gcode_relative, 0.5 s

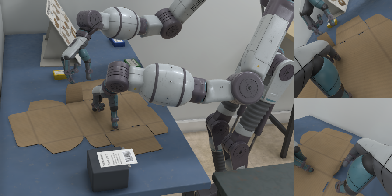R 775 -17 86, -19 39 -90, 95 29 -8, 31, tips 21 22 153, 22 93 154, 8 55 93. L 716 179 17, 0 0 -100, -35 94 -1, 85, tips 22 14 151, 22 -129 153, 8 -54 93. Base. Camera 1015 1541 877, -28 -83 -49, -95 29 6

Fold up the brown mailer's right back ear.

T1 G91 G1 X-5.0 Y46.9 Z-20.3 A0.6 B-6.6 C13.7 S30.2
T1 M100 (index) 0.1 -1.5 1.0
T2 G91 G1 X0.0 Y0.0 Z0.0 A0.0 B0.0 C0.0 S70.5
